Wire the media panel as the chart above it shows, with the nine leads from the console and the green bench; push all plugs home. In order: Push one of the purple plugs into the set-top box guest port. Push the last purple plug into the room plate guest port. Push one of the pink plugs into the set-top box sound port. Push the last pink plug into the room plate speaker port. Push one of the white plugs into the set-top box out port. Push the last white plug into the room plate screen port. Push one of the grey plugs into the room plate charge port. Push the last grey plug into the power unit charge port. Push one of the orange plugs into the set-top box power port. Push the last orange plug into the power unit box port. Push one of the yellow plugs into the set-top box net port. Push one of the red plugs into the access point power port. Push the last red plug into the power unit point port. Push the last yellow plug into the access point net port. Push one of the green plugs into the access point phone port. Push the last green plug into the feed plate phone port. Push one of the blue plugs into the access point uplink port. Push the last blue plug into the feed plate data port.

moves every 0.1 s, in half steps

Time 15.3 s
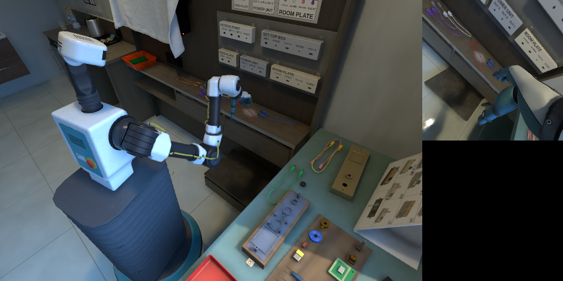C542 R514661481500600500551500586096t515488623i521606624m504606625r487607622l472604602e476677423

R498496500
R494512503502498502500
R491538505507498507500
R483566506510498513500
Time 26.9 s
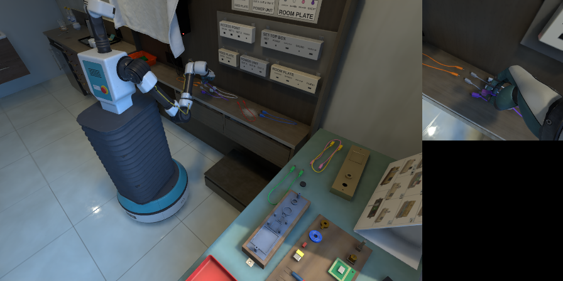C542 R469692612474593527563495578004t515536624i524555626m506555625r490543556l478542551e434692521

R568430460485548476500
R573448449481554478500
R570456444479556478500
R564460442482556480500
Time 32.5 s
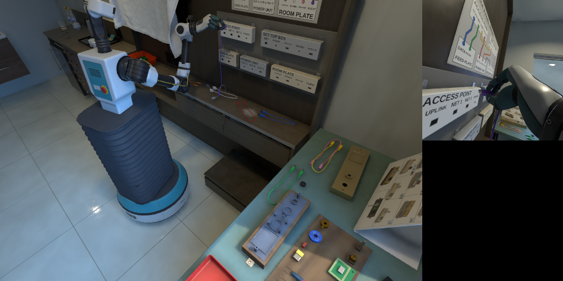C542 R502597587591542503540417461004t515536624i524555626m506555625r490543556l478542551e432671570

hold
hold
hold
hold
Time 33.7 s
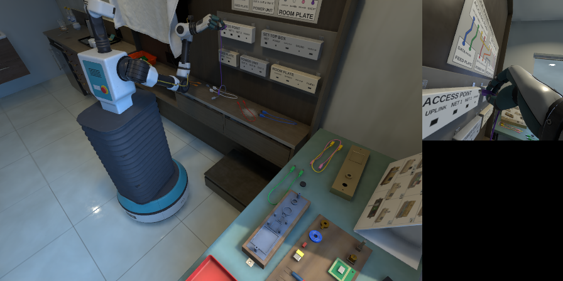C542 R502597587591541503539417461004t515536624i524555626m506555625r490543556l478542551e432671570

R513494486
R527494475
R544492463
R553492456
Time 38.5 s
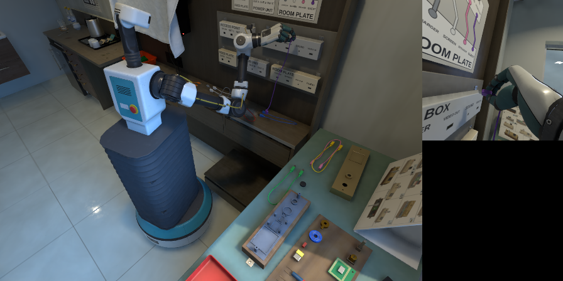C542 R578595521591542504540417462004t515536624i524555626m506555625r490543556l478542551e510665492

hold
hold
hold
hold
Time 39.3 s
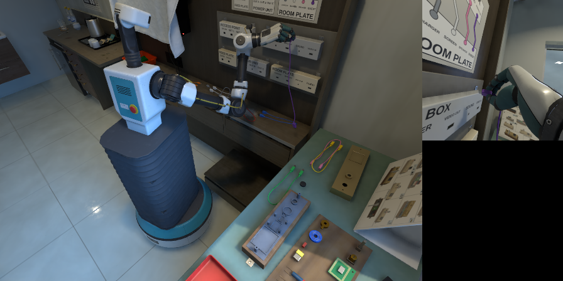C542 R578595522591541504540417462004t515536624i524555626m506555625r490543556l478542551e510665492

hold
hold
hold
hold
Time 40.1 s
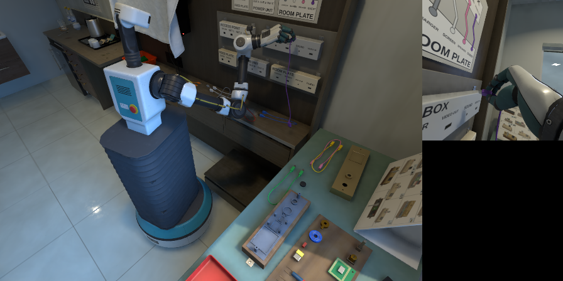C542 R578596520593537500534414463004t515536624i524555626m506555625r490543556l478542551e510665490

R516544460476524468500
R523562457470524465500
R533570458464520464500
R540564463462514466500
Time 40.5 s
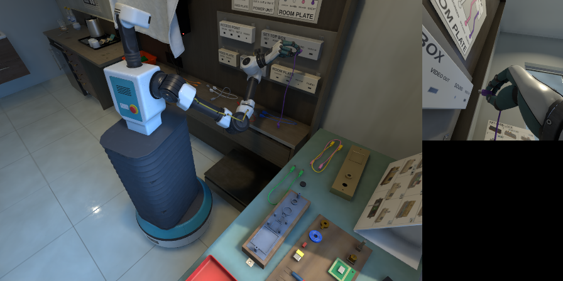C542 R585608510597511480507402480004t515536624i524555626m506555625r490543556l478542551e511668464

R544548477467510474500
R540528493478506482500
R534510512487502491500
R525500521
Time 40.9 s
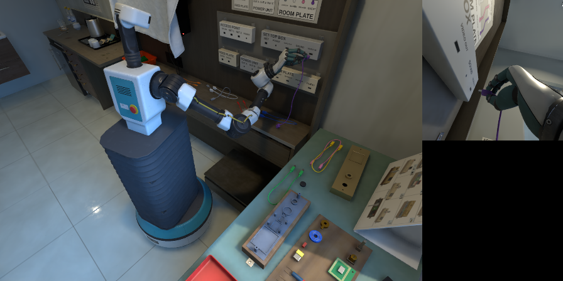C542 R593613510597497476495400495004t515536624i524555626m506555625r490543556l478542551e511665455

R514496515
R503496506
hold
hold
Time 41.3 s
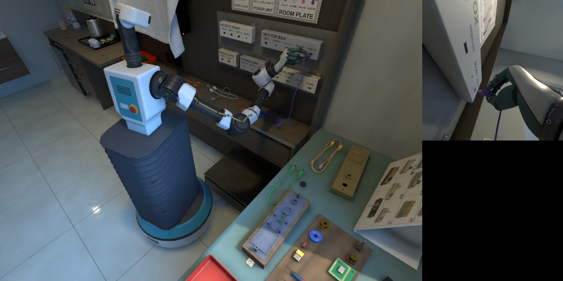C542 R594614511597497476495400495004t515536624i524555626m506555625r490543556l478542551e511666459

hold
hold
hold
hold
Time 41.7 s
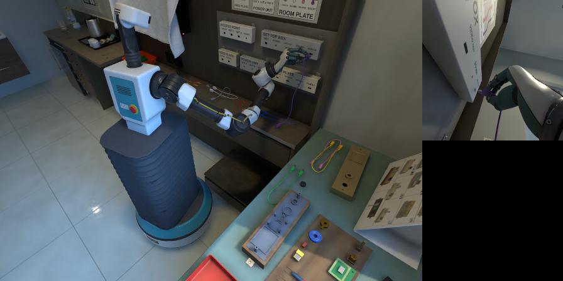C542 R594614511597497476496400495004t515536624i524555626m506555625r490543556l478542551e511666459

hold
hold
hold
R498496502500502496500
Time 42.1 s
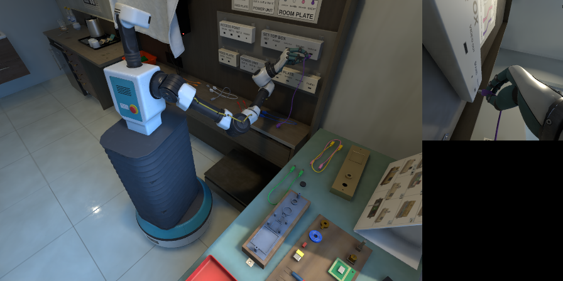C542 R594614511597497476496400494004t515536624i524555626m506555625r490543556l478542551e511666459

R501496506501504492500
R501498508501506492500
R503498508
R503496508500502498500
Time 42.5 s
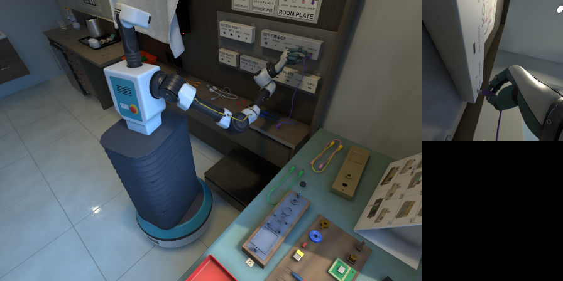C542 R595614513596493473491401494004t515536624i524555626m506555625r490543556l478542551e510668463

R500494504
R500496504
hold
R500496504
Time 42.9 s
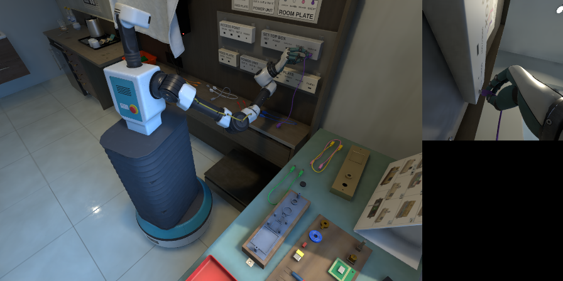C542 R596614514596493472491401494004t515536624i524555626m506555625r490543556l478542551e510668465

hold
R500496502
hold
hold
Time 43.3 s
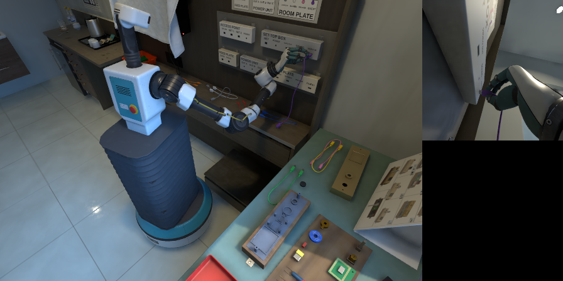C542 R596614514596493472491401494004t514537624i524555626m506555625r490543556l478542551e510668466

hold
R502498504t505531485i497484492m499485492
R507500507t506535482i496481491m499482490
R509502509t506536481
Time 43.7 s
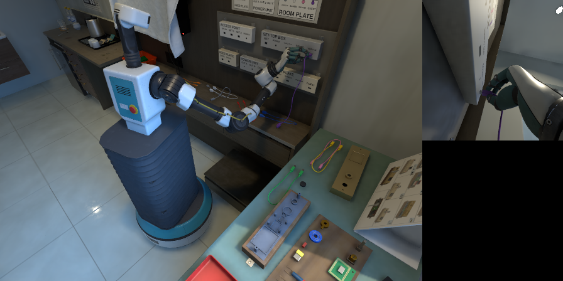C542 R596614514596492472490401494003t513537623i523554625m505555625r490543556l478542551e510669467

R511504511
R514504513
R515504512
R513506511
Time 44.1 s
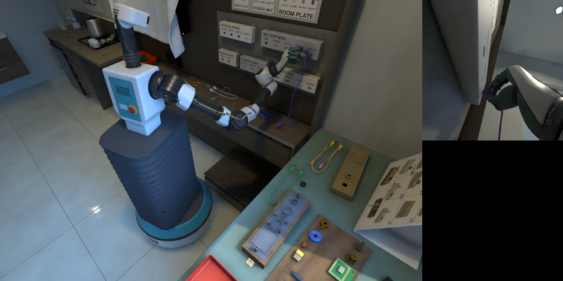C542 R597614515596492472490401494003t513538623i521555625m505555625r490543556l478542551e510669469

hold
hold
hold
hold
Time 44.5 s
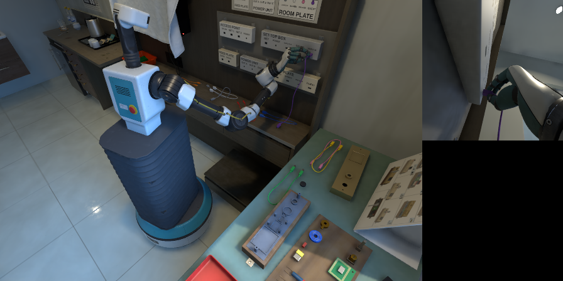C542 R598614515596492472490401494003t513538623i521556625m505555625r490543556l478542551e510669469

R502500502500500500500t507535482
R498496498t505527488i499485493m500487493r500499501l500500501
Rt503508497i501499498m501500498r500498504l500500503
R494496501t502490501i502512500m501512500r500497508l500499505
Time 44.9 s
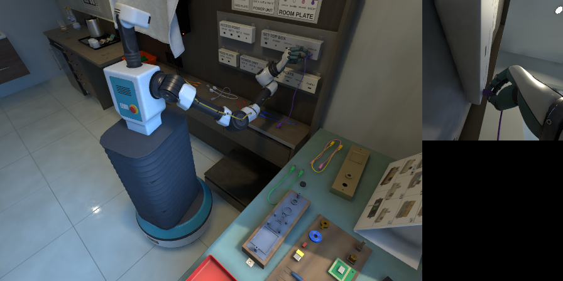C542 R598614515596492472490401494005t514538623i523557625m505558625r490542558l478541553e510669468

R484496504t502486501i501514500m502514500r500499505l501498507
R467496508500502498500t501484501i501513500m501513501r500500503
R445498508502504500500t500492501i500505500m501505501r500500502l501499503
R424502507504508504500t500498500r500499503
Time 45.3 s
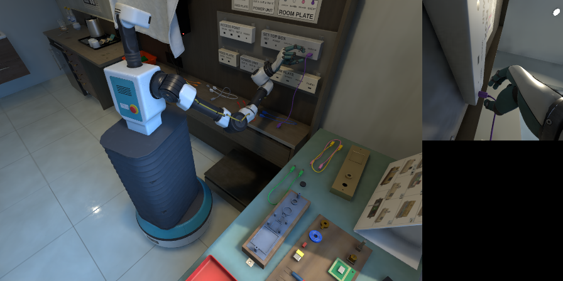C542 R590615517595492470490401493033t515523624i524571625m507571625r490541564l479539559e509671469

R409510496508516513500i500499500m500499500r500500502
R404522485511524523500t500501500r500500502
R411542478510528535500
R429564476507528545500
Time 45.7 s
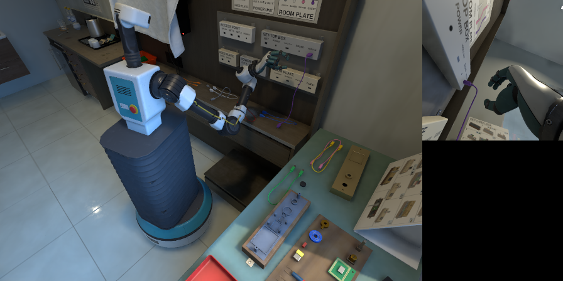C542 R572622513589512456508401487031t515524624i524570625m506570625r490540566l479539559e501680473

R450582484502526552500
R467594494496522555500
R478602504492518557500
R487606514489514560500
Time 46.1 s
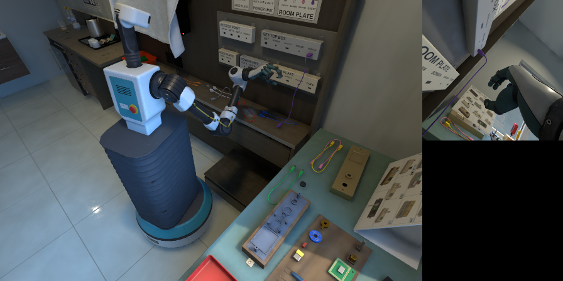C542 R565644512570542443543411487031t515524624i524570625m506570625r490540566l479539559e491687481

R492608521485508560500
R495608527483504558500
R499608528480500557500
R501608530480496557500
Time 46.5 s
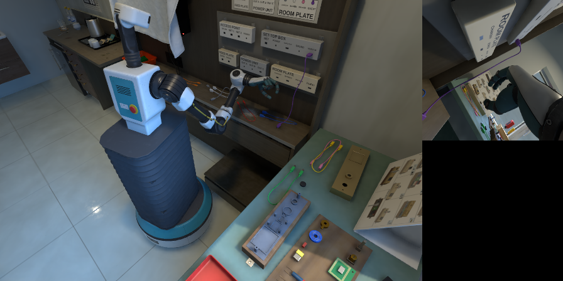C542 R564668517547559434576435496031t515524624i524570625m506570625r490540566l479539559e485689489

R503606530480492557500
R507604527480490557500
R513600525480488557500
R518594520482484556500
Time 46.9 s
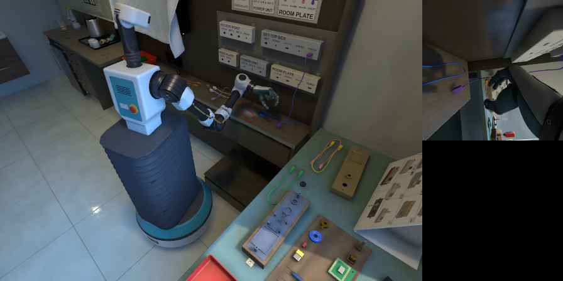C542 R566690523527564428595470509031t515524624i524570625m506570625r490540566l479539559e483689495

R529582511484480554500
R542568499488476552500
R547546493493478545500
R547528489496480535500
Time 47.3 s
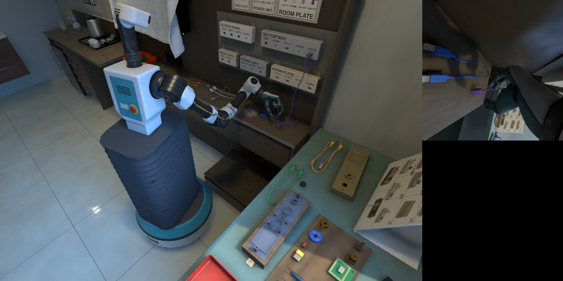C542 R574703523515565425597506525031t515524624i524570625m506570625r490540566l479539559e488685496

R529510491498486520500
hold
R498496500
hold
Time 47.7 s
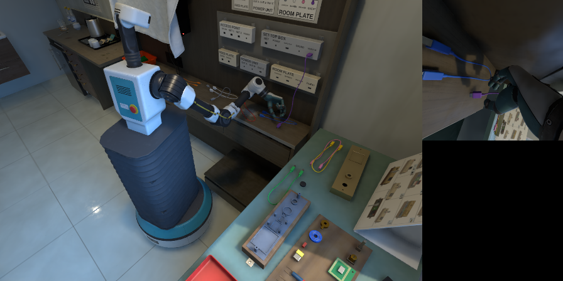C542 R577705522515565426595512529031t515524624i524570625m506570625r490540566l479539559e491683496

R498496500
R499504494500504498500
R502518486500508498500
R505530477498510498500
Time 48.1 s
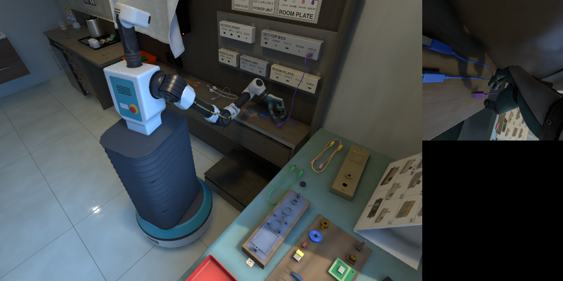C542 R577707521513565425596511527031t515524624i524570625m506570625r490540566l479539559e491683496

R507534469498508498500
R505530469
R501520474500502500500
R500508484
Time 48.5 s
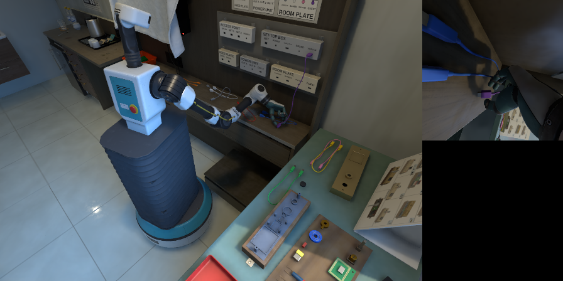C542 R579713515511564424597511523031t515524624i524570625m506570625r490540566l479539559e492684492

hold
R498498498
hold
hold
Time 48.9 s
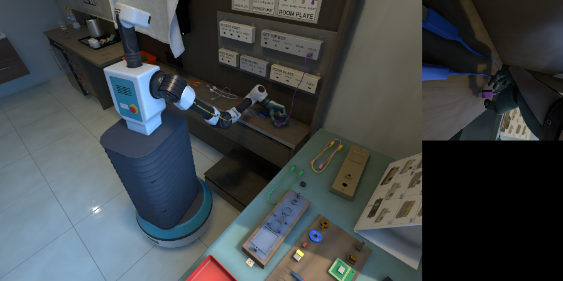C542 R579714514510564424597511523031t515524624i524570625m506570625r490540566l479539559e492684492

Rt500505500i500496500m500495500
hold
Rt500505500i500496500m500495500
Rt500504500i500496500m500495500
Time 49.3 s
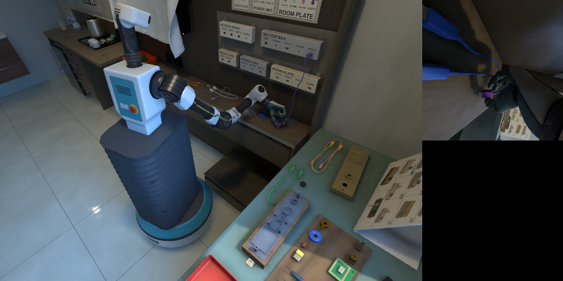C542 R579714514510564424597511523022t515528624i524566625m506565625r490540566l479539559e492684492

Rt500504500i500496500m500495500
Rt500504500i500496500m500495500
Rt500504500i500496500m500495500
Rt500504500i500496500m500495500
